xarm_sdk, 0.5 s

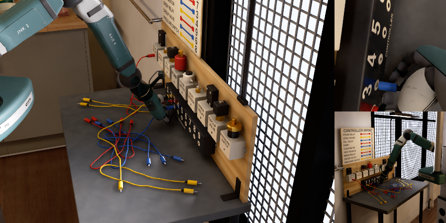R 538 418 53, 36 84 -41, 25 -51 -83, 10, tips 15 29 106, 18 64 108, 7 44 66. Base. Camera 722 -908 808, -13 86 -50, 99 14 0
arm.set_servo_cartesian([538.5, 417.8, 53.2, -116.2, -22.9, -12.4])
arm.set_gripper_position(88)
arm.move_thumb(14.9, 29.1, 106.2)
arm.move_index(18.3, 64.2, 107.8)
arm.move_middle(6.7, 43.9, 65.8)
base.move(0.0, 0.0, 0.0)

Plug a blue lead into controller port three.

arm.set_servo_cartesian([533.3, 416.5, 52.2, -114.1, -22.4, -14.7])
arm.set_gripper_position(82)
arm.move_thumb(16.7, 30.0, 106.4)
arm.move_index(17.4, 64.4, 108.1)
arm.move_middle(5.6, 44.3, 77.3)
base.move(0.1, 0.0, 0.0)
